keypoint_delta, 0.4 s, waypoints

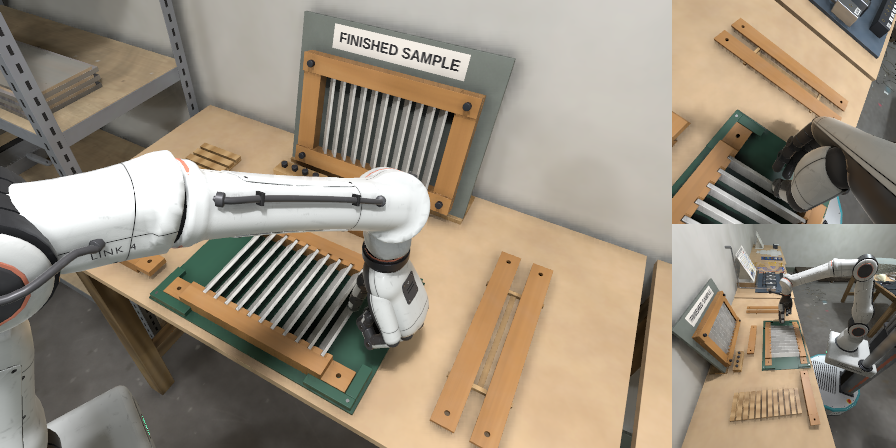R 45 677 453, -48 82 30, 70 57 -44, 8, tips 21 52 176, 34 81 178, 9 81 178, -14 57 94, -30 56 85. Base. Camera 736, 0 71 70, 100 0 0

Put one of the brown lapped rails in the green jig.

R489493507480487506518515486t500485500i500514500m500515500r500500500l500500500 B500500500
